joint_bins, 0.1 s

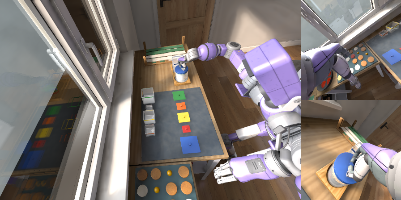R joints 146 94 -101 110 -127 94 -99, 432 -553 124, 2 -2 -100, 35 -94 3, 4, tips 17 33 107, 18 59 108, 6 45 62, -10 43 56. L joints 156 71 -67 120 97 -106 50, 407 271 339, 0 0 -100, -100 0 0, 96, tips 15 12 123, 21 -106 124, 4 -106 125, -13 -107 122. Torso joints 285. Base. Camera 626 380 915, 8 -63 -77, -99 5 -13

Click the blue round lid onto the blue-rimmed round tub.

128 128 128 128 128 128 128 0 128 128 128 128 128 128 128 128 128 128 128 128 128 128 128 128 128 128 128 255 128 128 128 128 128 128 128 128 128 128 128 128 128 128 128 128
